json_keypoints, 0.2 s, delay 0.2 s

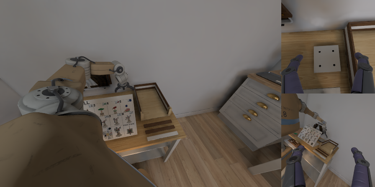R 383 -259 406, 5 100 -7, 95 -3 30, 126, tips 0 -74 146, 0 74 147. L 402 640 145, 27 40 -87, 85 -53 1, 126, tips 0 80 142, 0 -78 143. Base. Head 48 41. Camera 74 63 673, 50 56 -66, 74 -67 0
{"right": {"points": [376.8, -378.8, 414.7, 312.8, -257.4, 384.6, 452.3, -261.1, 427.8], "thumb": [0.0, -74.4, 146.1], "index": [0.0, 73.6, 146.7]}, "left": {"points": [370.0, 591.9, 249.6, 464.0, 601.9, 145.7, 339.9, 679.0, 143.5], "thumb": [0.0, 80.1, 141.9], "index": [0.0, -77.7, 142.9]}, "base": [0.0, 0.0, 0.000], "head": [0.837, 0.715]}

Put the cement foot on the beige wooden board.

{"right": {"points": [377.0, -378.7, 414.5, 313.0, -257.4, 384.4, 452.5, -261.0, 427.8]}, "left": {"points": [367.1, 596.3, 199.0, 456.6, 602.6, 90.9, 331.1, 677.5, 90.1], "thumb": [0.0, 86.9, 139.0], "index": [0.0, -86.1, 139.5]}, "base": [0.2, -0.1, -0.001]}
